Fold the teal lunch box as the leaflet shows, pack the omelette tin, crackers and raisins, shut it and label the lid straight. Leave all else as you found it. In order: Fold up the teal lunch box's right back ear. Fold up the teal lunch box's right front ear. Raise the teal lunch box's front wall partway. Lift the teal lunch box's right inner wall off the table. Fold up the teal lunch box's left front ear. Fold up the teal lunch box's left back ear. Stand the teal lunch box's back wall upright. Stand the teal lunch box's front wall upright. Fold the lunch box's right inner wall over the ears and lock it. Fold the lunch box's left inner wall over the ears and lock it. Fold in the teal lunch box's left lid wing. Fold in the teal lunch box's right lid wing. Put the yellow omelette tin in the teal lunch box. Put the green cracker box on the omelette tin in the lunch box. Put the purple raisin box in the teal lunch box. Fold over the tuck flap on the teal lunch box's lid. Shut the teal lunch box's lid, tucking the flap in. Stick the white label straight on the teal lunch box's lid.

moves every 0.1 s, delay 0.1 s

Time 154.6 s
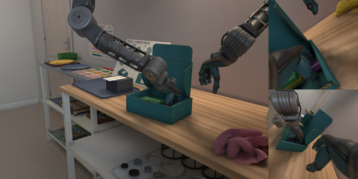C515 R569559477503598519469483594060t515509625i521584625m504584625r488584622e634470497 L537592495499600499433499425046t515484624i521423625m504423626r487424622e447501510

hold
hold
hold
L500487500e494500501
L500472500e486498499
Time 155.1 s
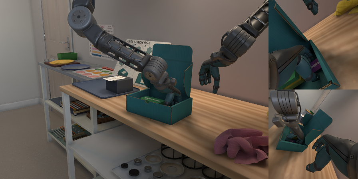C515 R569559477503598519469483594060t515509625i521584625m504584625r488584622e634470497 L537592495499600499433499425052t515487624i521420625m504419626r487419622e447501510

L500458500e480495495
R499501500500499501500 L499451501t500493500i500506500m500507499r500506500e478493493
R496504500501493503500 L498447502501500499500t500487500i500512500m500513499r500512500e478492493
R493507500503487506500 L496447504503500498500t500487500i500512500m500512500r500512500e479492494
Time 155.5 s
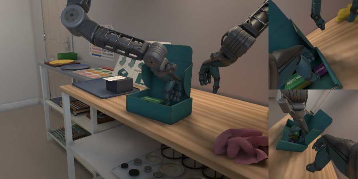C515 R568559477502598519469483593060t515509625i521584625m504584625r488584622e634470497 L537576495500600499433499426050t515486624i521421625m504421626r487420622e439499508

R488511501503484508500 L494447506504500497500t500489500i500511500m500512500r500512500e479493495
R483513501503483509500 L494447507506500495500t500498500i500501500m500501500r500505500e480493497
R480515502503483509500 L495448508507500494500t501486496i499508498m500504498r500505500e482493498
R480515502503484509500 L497447508507500494500t500497500i500504500m500503500e486494498
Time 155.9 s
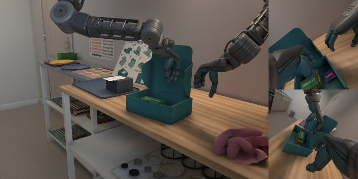C515 R563563478488597521452475584060t515509625i521584625m504584625r488584622e634473500 L535554497504600504433506426023t515472624i521434625m504435625r487435622e430496506

R480516503503484508500 L500448509507500494500i500503501e490495498
R482518503503484508500 L503448511507500494500t500498500i500501500m501500500e494496497
R489521503502484508500 L505449512507500494500t502480493i499511496m501505498e498497497
R495522503502486507500 L508452514507500494500t500501500i499500500m500501500
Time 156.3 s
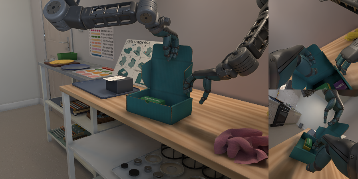C515 R554570478472594521438465570060t515509625i521584625m504584625r488584622e632478504 L535532501513598514434519427016t515468624i521438625m504437625r487437622e425494505

R499519502501492504500 L514465519507500493500i500497501
R499514501 L519480523506499494500t499512504
R500511500 L519494522505500496500m500499501
R501510500 L516500518
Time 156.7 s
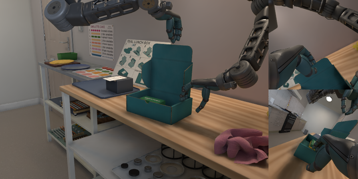C515 R553577479463591518432460561060t515509625i521584625m504584625r488584622e629483508 L541517509521595523437531429014t515467624i521438625m504439625r487437622e428495505

R500510500 L509503510
R500512500
Rm500496501
Rm501493502
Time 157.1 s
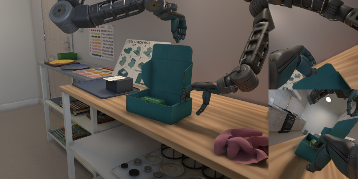C515 R553580478462590520432458561062t515509625i521584625m504590624r488584622e627484507 L545517514522594525437534430016t515469625i521438625m504438626r487437622e431496506

Rm501491503
Rm501490503
Rm501489503
Rm501489503
Rm501488502 L498500501
Rm501487502
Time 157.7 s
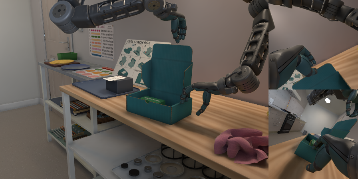C515 R553580478461590521433457560062t515509625i521584625m504589625r488584622e626485507 L545517514522594525437534430016t515469625i521438625m504438626r487437622e431496506

L498499501
Rm501486502
Rm501486501
Rm501485501
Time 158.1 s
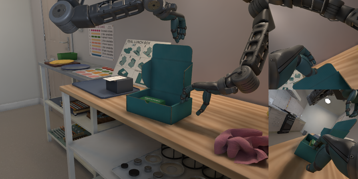C515 R553579479461589521433456560062t515509625i521584625m504588626r488584622e626485507 L545517514522594525437534430016t515469625i521438625m504438626r487437622e430496507

L499503500
R499511502m501484500 L498509500
L498515500
Rm501483500 L498519499
L498519499
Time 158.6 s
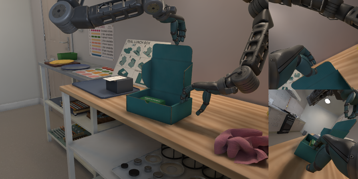C515 R553579479461589522433456560061t515509625i521584625m504587625r488584622e626485507 L545521514522594525437534430016t515469625i521438625m504438626r487437622e430497507

Rm501483500 L498514499
Rm501482500 L498508500
hold
Rm501481500
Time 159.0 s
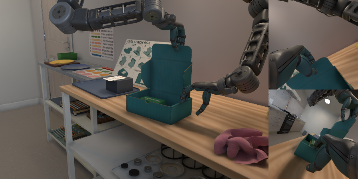C515 R553579479460589522433456560061t515509625i521584625m504587625r488584622e626485507 L544526514522594525437534430016t515469625i521438625m504438626r487437622e429497509

Rm501481499 L499501500t500494500i500504501m500506500r500506500
hold
Rm501481499 Lt500494500i500505500m500506500r500506500
Rm501481499 Lt500495500i500507500m500506500r500506500
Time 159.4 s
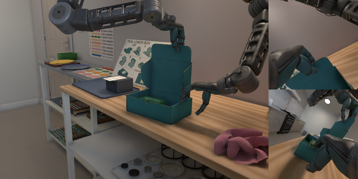C515 R553579479460589522433456560061t515509625i521584625m504586625r488584622e626485507 L544527514522594525437534430007t515464625i521441626m504443626r487442622e429497509

Lt500495500i500507500m500506500r500506500
Rm500481499 Li500507500
Rm500481499 Lt501493497i500504497m500502498r501503499
Lt502486494i500506496m500502497r501504498
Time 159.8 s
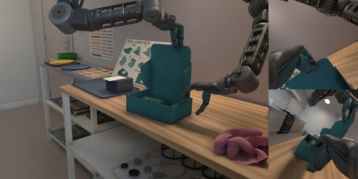C515 R553579479460589522433456560061t515509625i521584625m504585625r488584622e626485507 L544527514522594525437534430001t515463626i521447626m504447626r487447623e429497509

Rm501480499 L499500500500499499500t502480492i499507496m500503497
L496500497503499497500t502482493
L493501493506500495500m501505498
L489503489507500493500i500508497
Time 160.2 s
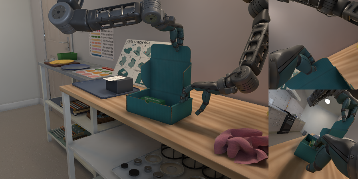C515 R553579479460589522433456560061t515509625i521584625m504585625r488584622e626485507 L544527513524593528438537431000t515461624i520447625m504447625r487446622e429497509

L488505488507500493500
L489510489507499493500m500505498
L492515492507499494500
L496520496507500494500
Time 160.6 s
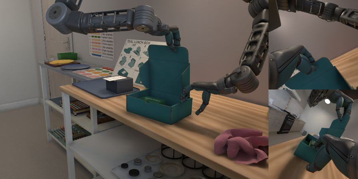C515 R553579479460589522433456560060t515509625i521584625m504585625r488584622e626485507 L540528509534586538443550435000t515459624i521447625m504446625r487445623e425497512

L498522500507500494500
Rm501480499 L500523503506500494500
L500522503505500495500
L500519503503499498500
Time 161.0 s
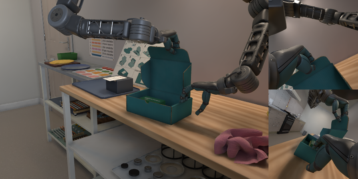C515 R553579479460589522433456560060t515509625i521584625m504585625r488584622e626485507 L540532508542578546448562441000t514456622i521443626m504443627r486443623e426499515

Lr501505498
hold
Rm501479499 Lt503484494i499510496m500507497
L499505501t502488496i499508497m500505498r501503499
L497510497t501496498i500503499m500502499r500501500
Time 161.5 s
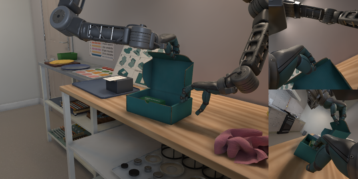C515 R553579479460589522433456560060t515509625i521584625m504585625r488584622e626485507 L540535509543576548450565443000t514458623i521444626m504444627r487444623e428500516

L494515492t500501500i500499500m500499500r500499500
L494518492t500503500i500497500m500497500r500497500
L496520494t500499500i500499500m501500500r500499500
L497521496t501499499i500499500m501500500r500498500e506503504
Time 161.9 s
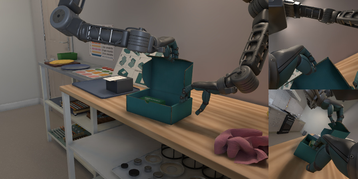C515 R553579479460589522433456560060t515509625i521584625m504584625r488584622e627485507 L538538506543576549450565443008t514464624i521441626m503439627r487442623e428500516

L497521496t501502499i500495499m501498499r501496498
L496522495t501514498i500484498m501490498r500483498
L496521495t501505499i500495498m501501497r500494499
L497518497t501514500i500489499m501492497r500487500
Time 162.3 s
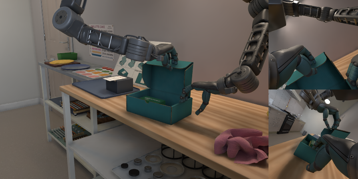C515 R553579479460589522433456560060t515509625i521584625m504585625r488584622e626485507 L537545504543576549450565443023t514470624i521434626m504430627r487436622e430501516

L497516498t500506500i500496500r501494500
L497513499t500511500i500490500m500488498r501488500
L497507499t500506500m500495500r500494500
L494492495496500504500t500513500i499488500m499489501r500487500
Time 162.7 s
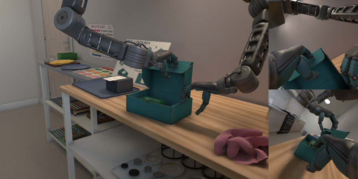C515 R553579479460589522433456560060t515509625i521584625m504585625r488584622e626485507 L536551503543576548450565442047t515482624i521420625m505421624r488423622e432501516

L490477491493500507500i499489500
L492464492491500509500t500508500
L497459499490500509500i500499500
L505459508489501508500i500503500
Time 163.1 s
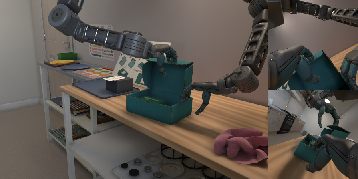C515 R553579479460589522433456560060t515509625i521584625m504585625r488584622e626485507 L533543500537583542445556438071t515494624i521408625m504410625r488411622e426498514

L511464517488502507500t500493500i500507500m500506500r500505500
L516467522487502506500t500494500i500512500m500510500r500510500
Rm500480498 L517471523486501506500t500494500i500506500m500505500r500504500
L519486525486501506500t500495500i500505500m500505500r500505500e514503495
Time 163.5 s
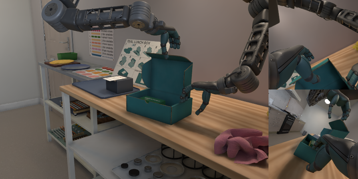C515 R553579479460589522433456560060t515509625i521584625m504585625r488584622e626485507 L537528505528593525439538431061t515491624i521415625m504415625r488415622e422495510

L521504526486501506500t500494500m500501500
Rm501480498 L518515522487502506500t501483498i500509499m500505499
L511517514487502506500t500495500i500504500m500502500
L505511507492501504500t500503500i501500500
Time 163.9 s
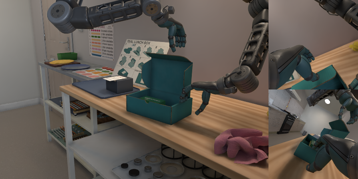C515 R553579479460589522433456560060t515509625i521584625m503584625r488584622e626485507 L544527514520598505435518426048t515483624i521421625m504420625r488420622e429497508

hold
hold
Rm501481499 Li500499500
hold
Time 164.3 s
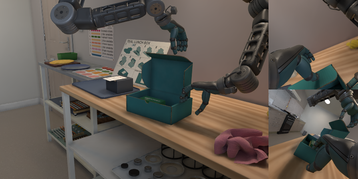C515 R552579479460589522433456560060t515509625i521584625m504584625r488584622e626485507 L546530516517599498434510426049t515485624i521421625m504421625r488420622e431497508

hold
L499501499
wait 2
L500500500
hold
Rm501481498
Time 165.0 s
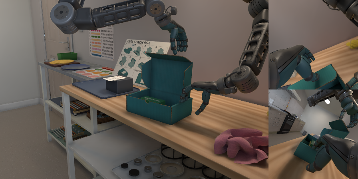C515 R553579479460589522433456560060t515509625i521584625m504584625r488584622e626485507 L546530515517599498434510426050t515485624i521421625m504421625r488420622e431497508

L498503499498500501500
L496508497496500503500
L495514496495500505500
Rm501482499 L494520495495500505500
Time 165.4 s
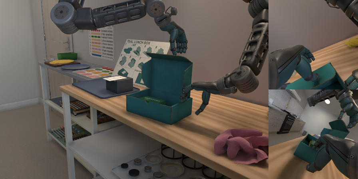C515 R553579479460589522433456560060t515509625i521584625m504584625r488584622e626485507 L545532514514599495434506425050t515485624i521421625m504421625r488420622e431497508

L495522495494500505500
L496523497494500505500
L495520496496500504500t500496500i500502500m500501500r500504500
L490516491500500502500t501483498i499509499m500504499
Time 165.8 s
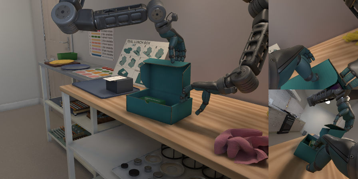C515 R553579479460589522433456560060t515509625i521584625m504584625r488584622e626485507 L543540512507599487434495425050t515486624i521421625m504421625r488420622e431497508

L486513485504500500500t502473495i499514498m500507499r500505500e489498502
L484510482509500498500t503466490i499519496m500511498r500505500
L483510482512500496500t502483495i500509498m500506499
L481512480513500495500t500493499i500510499m500506500r500507500
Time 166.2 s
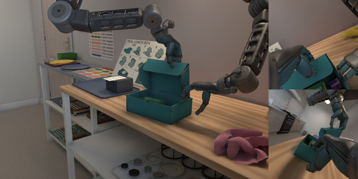C515 R553579479460589522433456560060t515509625i521584625m504585625r488584622e626485507 L538545507508600494434501425017t516463620i520432624m504430624r488426622e428496508

L481515480513500494500t499502502i500505500m500503501r500507500
L481519480513499494500t498505503i500502501m500501501
Rm501482499 L483522482513499495500t499505502i500499501m500498501
L485523484513499494500t499505501i500498501
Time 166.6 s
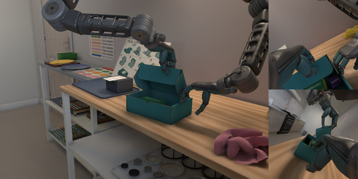C515 R553579479460589522433456560060t515509625i521584625m504585625r488584622e626485507 L531550499516598512435520426018t516467622i521434624m504432625r488433622e423494508

L487523487512500493500t499505501i500497501
L488523489511500492500t500504500i500497500m500499500
L490522492509500492500t500503501m500499500
L492520494508500493500t500502501
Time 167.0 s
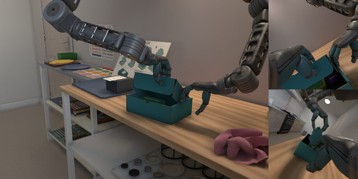C515 R553579479460589522433456560060t515509625i521584625m504585625r488584622e627485507 L527558493525593528438537431028t515473623i521431625m504430625r488434622e424495509

L495514497506500495500m500499500
L498507499t500501500i500499500
hold
hold
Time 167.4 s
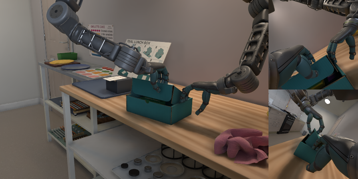C515 R553579479460589522433456560060t515509625i521584625m504585625r488584622e627485507 L525563492530589534441545433032t515477624i521430625m504429625r488434622e427497509

hold
hold
Rm500482499 L499506500502500499500
L497511497503500497500
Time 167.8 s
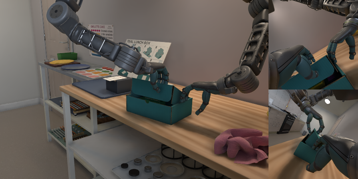C515 R553579479460589522433456560060t515509625i521584625m504585625r488584622e627485507 L525563492530589534441545433033t515477624i521429625m504429625r488434622e427497509

L496514496504500496500
L495514497504500496500t500499500
L496513497502500498500t500499500r500499500
Rm501481499 L497512498499500501500t500502500i500496500m500497500r500494500
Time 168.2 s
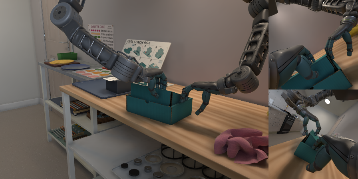C515 R553579479460589522433456560060t515509625i521584625m503585625r488584622e626485507 L523568490534586538443551436034t515478624i521429625m504429625r488433622e431498509

L498510497494500505500t500503500i500495500m500495500r500491499
L499508496489500509500t500505500i500493500m500493500r500490499
L499506496487500512500t500505500m500494500r500493500
Rm501481499 L498505497486500513500t500506500i500495500m501494500r500494500
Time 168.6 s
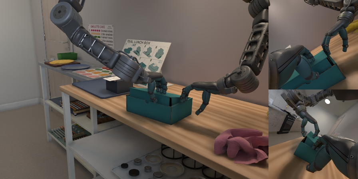C515 R553579479460589522433456560060t515509625i521584625m504585625r488584622e626485507 L522572488526592529439539431045t515483624i521423625m504422625r488423621e431497508

L497505497485500513500t500505500i500496500m501494500r500495500
L497505498485500513500t500505500i500495500m501493500r500495500
L498504498486500513500t500504500r500496500
L498504499488500512500i500497501m500497501
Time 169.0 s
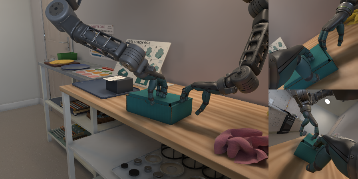C515 R553579479460589522433456560060t515509625i521584625m504585625r488584622e626485507 L521574486508599509434512425058t515489624i521417625m504414625r488417622e427495506

L499504500490500510500m500499501
L499504500492500507500m500501501
L500503501495500504500m500503500
Lm500504500
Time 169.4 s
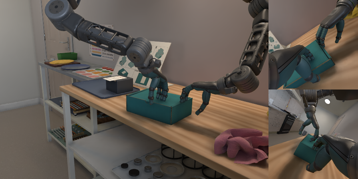C515 R553579479460589522433456560060t515509625i521584625m504585625r488584622e626485507 L521575485496600495434494425063t515491624i520415626m504411625r488415622e427494504

Li501500499
Lm500505500
R500510501 L497502499t500494500i501505500m500506501r500506500e500502504
R500503500 L494494499t500488500i500513500m500512500r500512500
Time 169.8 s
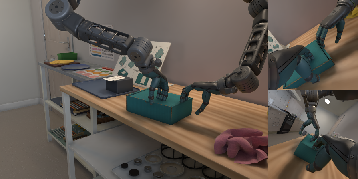C515 R553579479460589522433456560060t515509625i521584625m504585625r488584622e626485507 L521575486496600495434493425061t515491624i521416625m504413625r488415622e427494504

R500495500m501481498 L492484500501502500500t500488500m500512500r500512500
R501488500 L488476504506509499500t500489500i500512500m500512500r500512500
R501482500t500505500i500494500m500489498r500494500 L483474509513517499500t500492500i500504500m500510500r500505500
R501484503497502497500t500511500i500488500m499496501r500488500 L476483518518523499500t500498500i500504500m500505500r500505500
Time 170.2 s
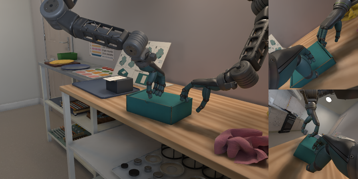C515 R553576479463591519432459561051t515509625i521584625m505566624r488584622e629483507 L517568487496600500428497431033t515477624i521430625m504428625r488430622e422493505

R502489504496504495500t500511500i500488500m499500502r500488500 L474493524521527498500t500497500i500503500m500504500
R503491507496505494500t500511500i500488500r500488500 L473501529522529498500t501493498i500505499m500502499
R504491509496505494500t500509500i500495500r500494500 L473504529522530498500t500498500i500501500m500501500
R506490510495504494500t500504500i500495500m500501500r500496500 L473505529522530498500t501492498i500504499m500503499
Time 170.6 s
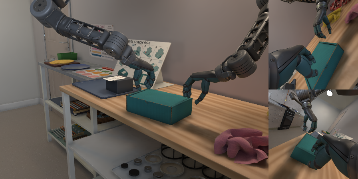C515 R554571481470594516433467566030t515522625i521569625m504565625r488569622e634477508 L506565498504595530407514465022t515471624i521435625m504434625r488433622e409491516

R506490510495504494500i500499500 L473506530522530497500t500503501i500498501m500499501
R505490510496505494500t500505498i500496499m500499499 L473506531522529497500t500502501i500499501m500500501
R504491511496505494500t500502500i500499500m500501500 L471507531522529498500
R504492513496505494500m500501500 L472506531522529498500e479484543
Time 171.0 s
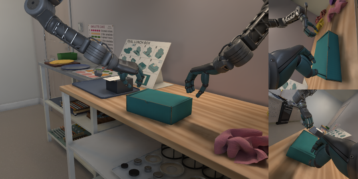C515 R556566485479597511435478573023t515527624i521566625m504565625r488567622e639472509 L496566511525581553403521513024t515472624i521434626m504434626r488433622e397487533

R504494514496505494500 L472506533522530498500
R503496515496505494500 L472506534522529498500
R502498515496505494500 L472506534521529498500
R501499514496505494500 L473506534522528500500
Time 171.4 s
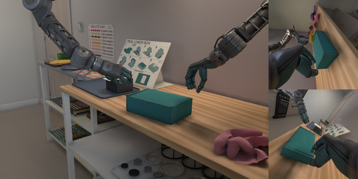C515 R558564491489599506439488578024t515527625i521566625m504567625r488567622e642468509 L485568524551562560419512557024t515473625i521434626m504434626r488433622e388479549

R500500514496505494500 L473506535523526504500
R499500511496504494500 L474505534526521509500
R500500508496504494500 L476504534528517514500
R500500503 L476503532529515516500
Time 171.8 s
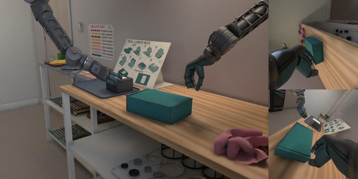C515 R559564496498600501443498582024t515527625i521566625m504567625r488567622e643467510 L474569539567547558444481580024t515473625i521434626m504434626r488433622e383470560

R500500501499501499500 L476502532529514517500
L477502531527513516500
L479502528525513514500
L480503528525512513500
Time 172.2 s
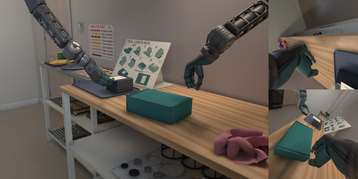C515 R559564496500600499445501583024t515527625i521566625m504567625r488567622e643467510 L464570552568540561470439573024t515473625i521434626m504434626r488433622e378460554

L482504527524511513500
L483506527524511514500
L484508531526512514500e500502489
L485510533527513515500e503507492
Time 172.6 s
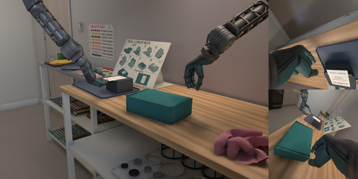C515 R559564496500600499445500583024t515527625i521566625m504567625r488567622e643467510 L457571563572532562495414551024t515473625i521434626m504434626r488433622e376457548

L487512532526513515500
L490513530523511513500
L494511524514507508500
L496508517
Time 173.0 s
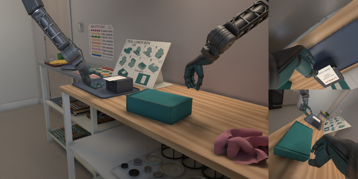C515 R559564496500600499445500583024t515527625i521566625m504567625r488567622e642467510 L452576576576526559519404518024t515473625i521434626m504434626r488433622e377461546

L497505510501500501500
hold
hold
hold
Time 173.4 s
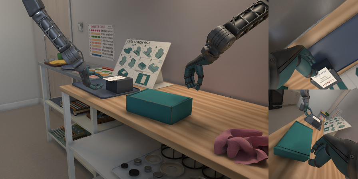C515 R559564496500600499445500583024t515527625i521566625m504567625r488567622e642467510 L451578579576526559521404516024t515473625i521434626m504434626r488433622e378463546

hold
hold
hold
L501499500
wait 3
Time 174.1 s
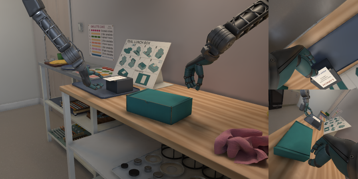C515 R559564496500600499445500583024t515527625i521566625m504567625r488567622e642467510 L451578579576526559521404516024t515473625i521434626m504434626r488433622e378463546

L503500502
L507500505
L512500508
L514499510
